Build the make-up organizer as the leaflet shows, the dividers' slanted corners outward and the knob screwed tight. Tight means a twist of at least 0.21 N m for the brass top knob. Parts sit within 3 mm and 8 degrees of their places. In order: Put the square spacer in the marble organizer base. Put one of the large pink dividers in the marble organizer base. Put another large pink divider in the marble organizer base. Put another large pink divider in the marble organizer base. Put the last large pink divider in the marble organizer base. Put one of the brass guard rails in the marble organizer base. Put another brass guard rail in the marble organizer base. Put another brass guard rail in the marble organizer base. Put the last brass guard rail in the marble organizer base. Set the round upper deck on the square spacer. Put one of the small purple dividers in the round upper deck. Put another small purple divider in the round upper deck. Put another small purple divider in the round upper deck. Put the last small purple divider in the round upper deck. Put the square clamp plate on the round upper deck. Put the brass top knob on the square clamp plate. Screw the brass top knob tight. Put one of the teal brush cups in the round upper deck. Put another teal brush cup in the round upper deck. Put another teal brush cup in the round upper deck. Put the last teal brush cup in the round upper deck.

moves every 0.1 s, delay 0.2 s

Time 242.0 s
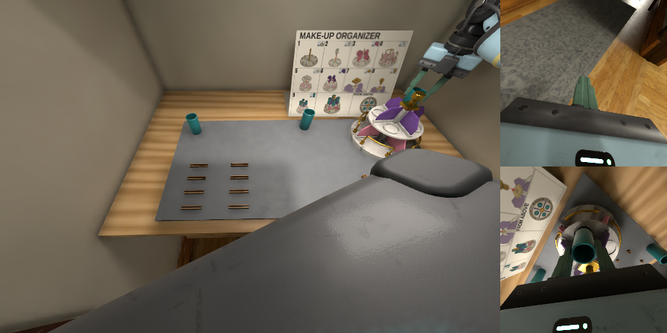C556 R632579372497600498576501436039e627535297 L470724138535557426409500457000e429619184 E475556

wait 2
R501501500
R502502500
R501503500
R500504500
R500505500
R500504500
R500500500
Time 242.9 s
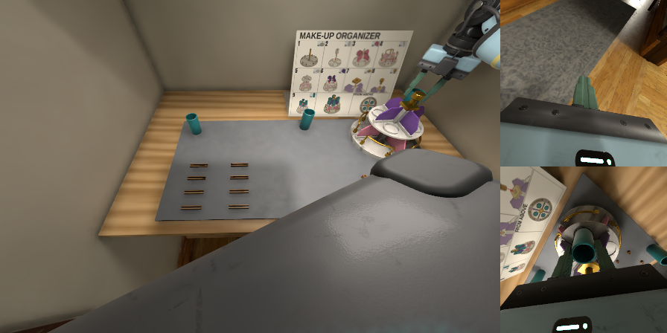C556 R633580372497600498576501436039e627535297 L470724138535557426409500457000e429619184 E475556

hold
hold
hold
hold
hold
R500498499
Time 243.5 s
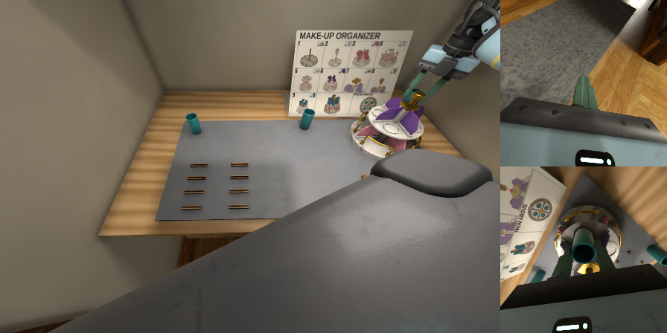C556 R633580372497600498576501436039e627535297 L470724138535557426409500458000e429619184 E475556

R500496499
R500496500
hold
hold
hold
hold
